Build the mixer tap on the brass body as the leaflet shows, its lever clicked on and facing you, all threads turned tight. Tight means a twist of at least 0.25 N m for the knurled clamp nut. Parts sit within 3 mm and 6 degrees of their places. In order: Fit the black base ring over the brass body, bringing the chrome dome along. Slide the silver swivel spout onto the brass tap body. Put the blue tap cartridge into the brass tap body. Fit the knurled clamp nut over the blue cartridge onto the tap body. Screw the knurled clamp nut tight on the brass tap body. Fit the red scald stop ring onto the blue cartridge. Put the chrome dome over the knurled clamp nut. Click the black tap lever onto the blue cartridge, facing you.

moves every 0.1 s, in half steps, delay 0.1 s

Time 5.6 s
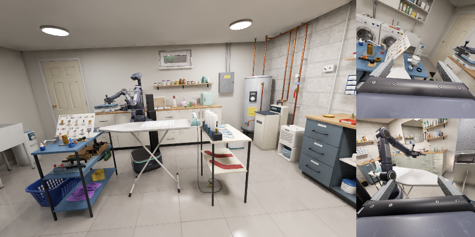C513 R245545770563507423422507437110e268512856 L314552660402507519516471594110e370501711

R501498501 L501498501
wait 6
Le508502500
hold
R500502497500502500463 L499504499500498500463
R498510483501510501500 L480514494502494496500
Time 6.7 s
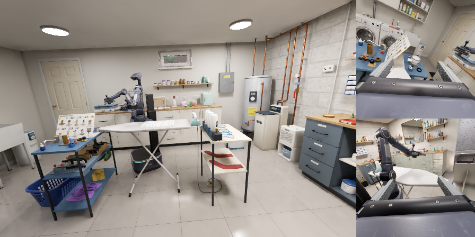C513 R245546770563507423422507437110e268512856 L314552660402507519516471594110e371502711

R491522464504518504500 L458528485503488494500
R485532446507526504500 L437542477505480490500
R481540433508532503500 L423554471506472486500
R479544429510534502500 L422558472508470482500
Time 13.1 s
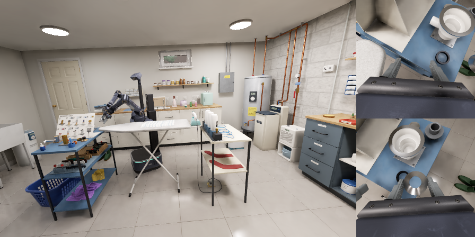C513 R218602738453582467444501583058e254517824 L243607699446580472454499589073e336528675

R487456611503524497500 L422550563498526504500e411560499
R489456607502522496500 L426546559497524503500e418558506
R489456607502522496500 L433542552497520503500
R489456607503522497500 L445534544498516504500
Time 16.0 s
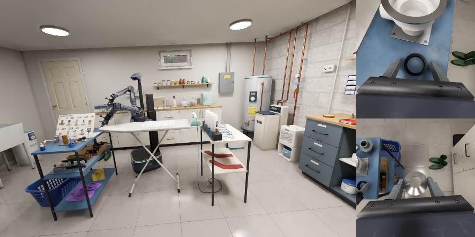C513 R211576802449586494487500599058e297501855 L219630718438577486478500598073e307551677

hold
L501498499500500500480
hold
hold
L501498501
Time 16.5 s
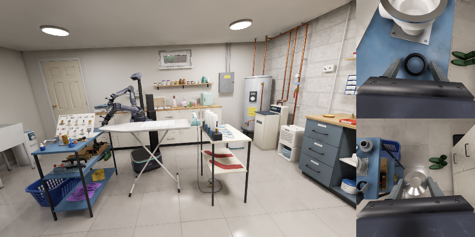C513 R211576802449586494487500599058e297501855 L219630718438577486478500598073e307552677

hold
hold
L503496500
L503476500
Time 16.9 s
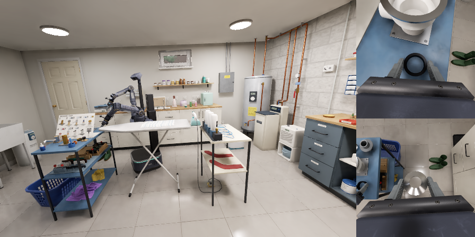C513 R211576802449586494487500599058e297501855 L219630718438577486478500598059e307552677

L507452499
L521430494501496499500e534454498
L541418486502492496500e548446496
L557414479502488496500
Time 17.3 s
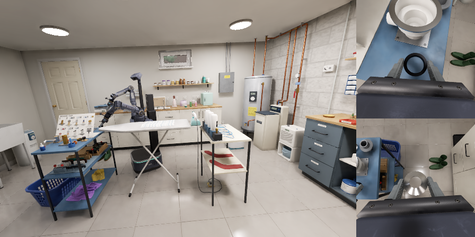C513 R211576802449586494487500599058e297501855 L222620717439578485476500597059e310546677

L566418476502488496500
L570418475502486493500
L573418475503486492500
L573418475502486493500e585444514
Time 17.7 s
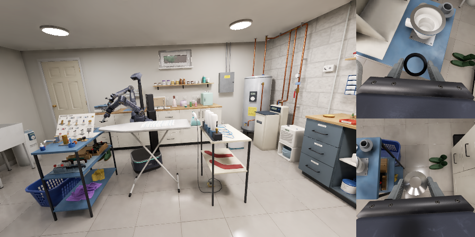C513 R211576802449586494487500599058e297501855 L236602712444580481468500595059e325532677

L570420475502486493500
L561428478502488493500
L553438480503490494500
L539454486502492496500
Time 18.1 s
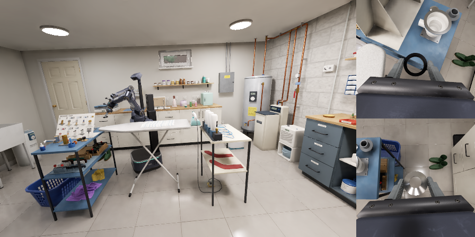C513 R211576802449586494487500599058e297501855 L249586707449583477459500591059e343520681

L527468491
L513484496500498500500
hold
hold
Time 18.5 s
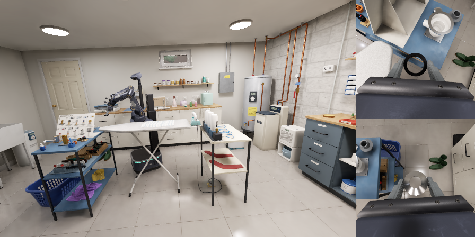C513 R211576802449586494487500599058e297501855 L254581705451584476457500590059e351516685

hold
B499500503
B497500509
B495499516
B492499523
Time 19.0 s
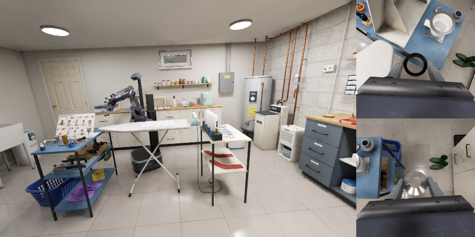C513 R212576799449586493485500599058e296501854 L257581703451584475455500589059e355516686

B490499529
B488498535
L503498500 B486498541
B484497548
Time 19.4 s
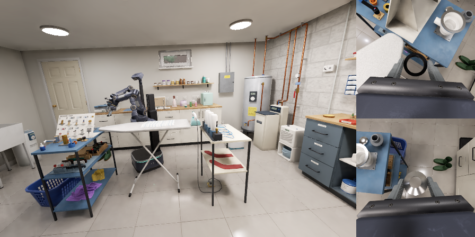C513 R216576789450586487475500597058e294501852 L270581697454584470446500584059e369516690

B483497553
B481496559
B480497562
B478496568
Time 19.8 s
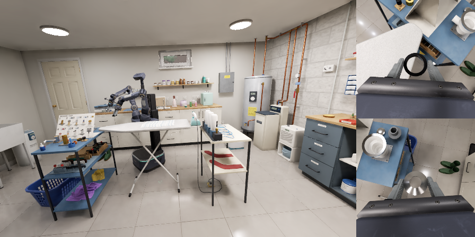C513 R224576772453586479459500591058e291501847 L293581691460584463433500574059e392516700

B476496573
B474495576
B474495579
B473495582
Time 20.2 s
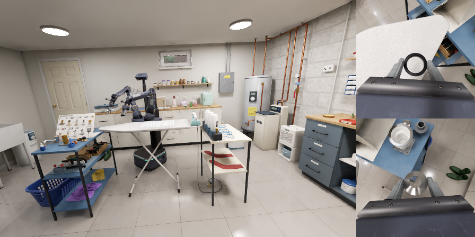C513 R237576755458586471443500582058e289501842 L320581688467584456420500560059e412516713

B472495585
B472495585
B472494587
B471494588
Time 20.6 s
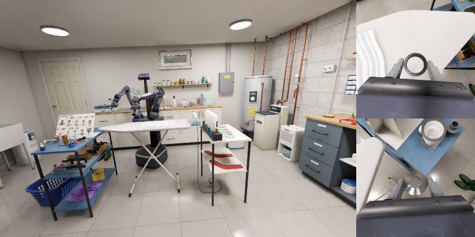C513 R259576736466586461424500565058e287501834 L355581692479584450408500538059e438516739

B471494587
B472494586
B472494585
B472495587
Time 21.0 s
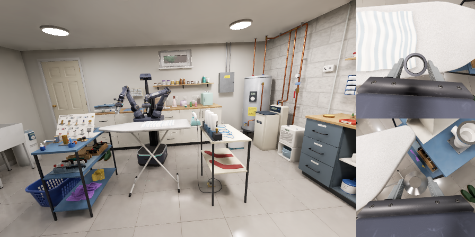C513 R288576722479586453409500541058e288501823 L393581708494584446401500510059e461516781

B472495584
B473495581
B474495579
B475495576
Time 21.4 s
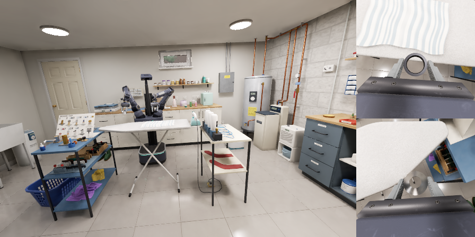C513 R312576718489586450402500521058e290501817 L418581726506584446401500489059e468516807

B477496570
B478496566
B480496563
B481497557
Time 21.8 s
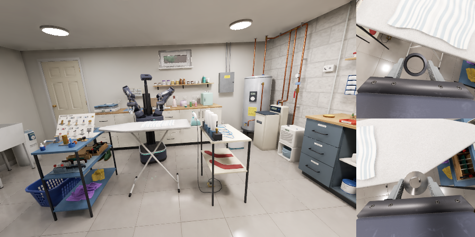C513 R335576719499586449400500501058e293501811 L437581748517584448405500469059e470516839

B483497553
B485498546
B487498540
B488498535
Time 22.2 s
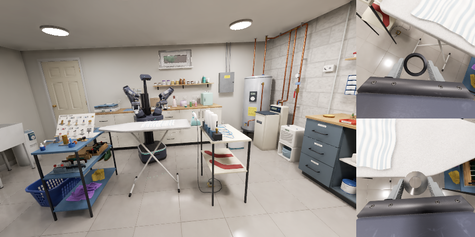C513 R352576722507586449401500486058e297501807 L448581766524584451411500455059e467516862

B491499527
B493499521
B495499515
B497500508
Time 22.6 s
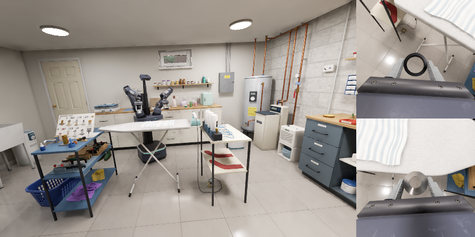C513 R360576725511586450402500478058e299501805 L453581776528584453414500449059e464516874

B501501504
B506504508
B512507517
B519512528
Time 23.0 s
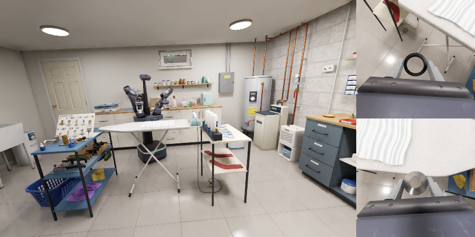C513 R366576724513586450403500475058e303501802 L457581778530584454416500446059e465516878

B525516537
B530520546
B535523553
B540526561
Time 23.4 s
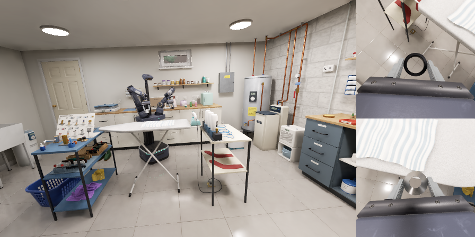C513 R398576721519586452407500463058e325501790 L481581786535584458424500435059e476516886

B543529567
B547533574
B550535577
B552537581
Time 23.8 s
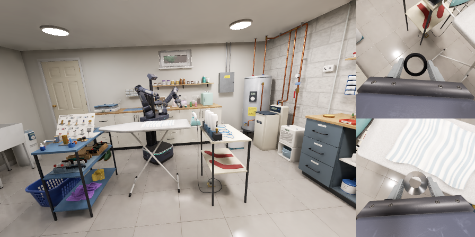C513 R441576723527586457416500446058e352501779 L511581802542584466437500423059e486516897

B553537582
B555539586
B554538585
B552537581
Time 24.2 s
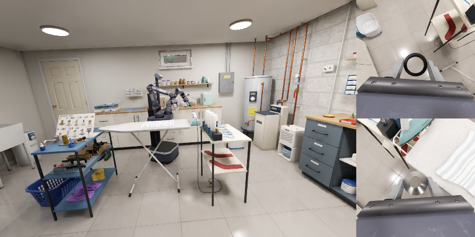C513 R499577738537586464431500428058e398501771 L547581832549584477457500410059e500516918

B552537581
B549534576
B547532573
B543529566
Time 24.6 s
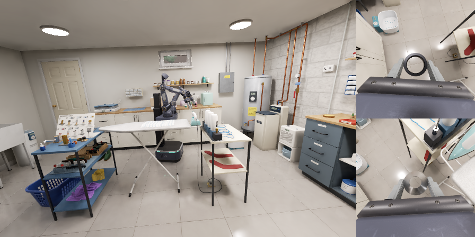C513 R547576764544586474449500414058e442501774 L573581867553584489479500402059e508515940

B539527560
B534523553
B529519545
B523515535
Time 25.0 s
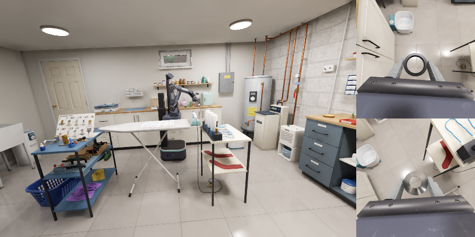C513 R579576791548586481465499406058e475501783 L587581897554584498496500400059e510515958

R496498498501500499500 B518511527
B511507516
hold
B503501500
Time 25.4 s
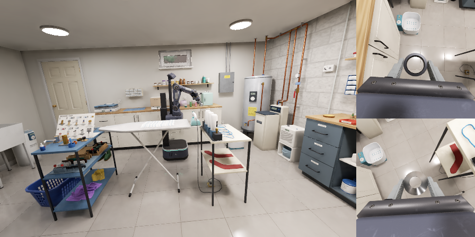C513 R590576803549586485471500404058e490501789 L591581909554584501503500400059e510515967

B507500497
R501500499 B513500495
B518501492
B524502490
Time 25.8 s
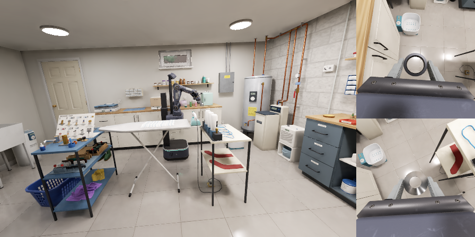C513 R593576802549586485470500405058e492501789 L595581908555584501502500400059e514516967

B529502487
B534502485
B538502483
B543502482
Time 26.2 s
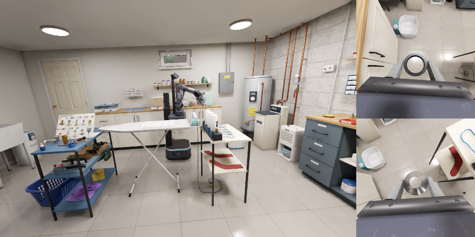C513 R605576798549586482466500406058e504501790 L611581904555584498497500400059e534516966

B548502480
B551503478
B555503476
B559503475
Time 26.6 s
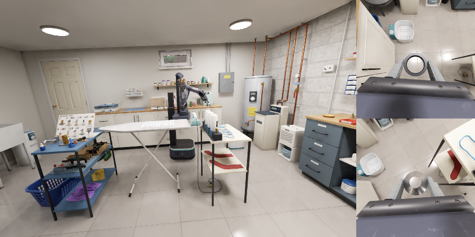C513 R619576792547586480461500408058e516501790 L632581897554584495492500400059e554516964

B562502474
B567503471
B569503470
B572503469
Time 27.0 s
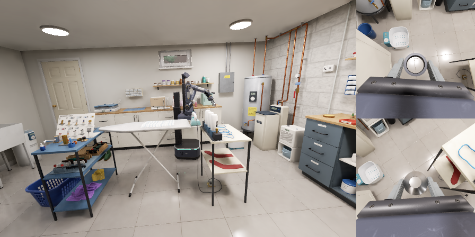C513 R639576782546586476453500412058e536501788 L660581886554584491484500401059e587516960

B572503469
R496498498 B574503468
B575503468
B577503467
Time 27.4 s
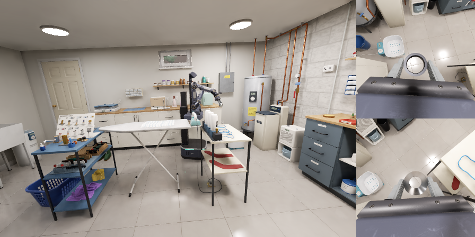C513 R664576768543586471444500417058e564501784 L696581869553584486473500404059e635516948

B578503467
B576503468
B578503467
B575503467
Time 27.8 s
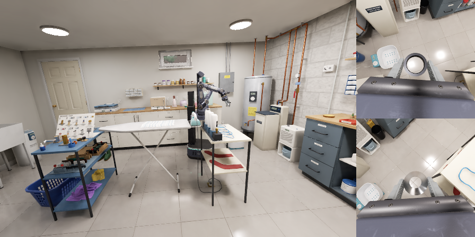C513 R683576753540586468438500422058e583501779 L724581852551584481465500406059e665516937

B576503467
B572503469
B570503470
B570503470
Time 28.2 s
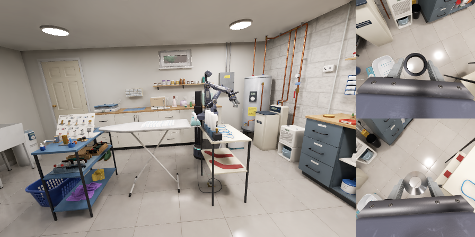C513 R705576734537586464430500429058e610501769 L755581827549584476456500410059e711515916

B566503472
B565503472
B560503474
B558503475
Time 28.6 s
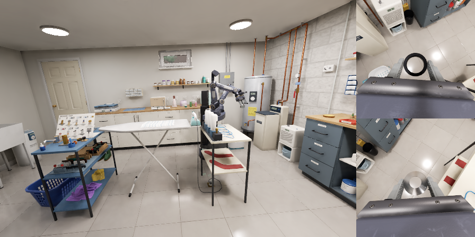C513 R719576719534586461425500434058e625501762 L776581809547584472449500414059e734516903

B553503477
B549502479
B545502481
B540502483
